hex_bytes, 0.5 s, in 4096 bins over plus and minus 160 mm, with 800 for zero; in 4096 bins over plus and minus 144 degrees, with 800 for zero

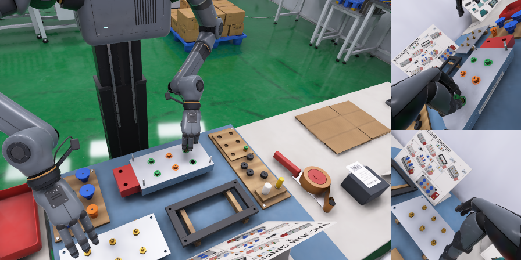R -224 628 312, 1 100 0, 67 0 -75, 96, tips 17 -13 122, 29 106 123, 6 107 125, -18 107 121. L 32 731 697, 1 100 -6, -9 6 99, 6, tips 17 -35 123, 25 -59 125, 6 -57 124, -13 -42 57. Base. Camera 821, 6 68 73, 100 -9 0

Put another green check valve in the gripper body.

8008008008008008000008008008008008008008008008008008008008027FD82A8027FE800FFF800800800800800800800800800800800800800800800
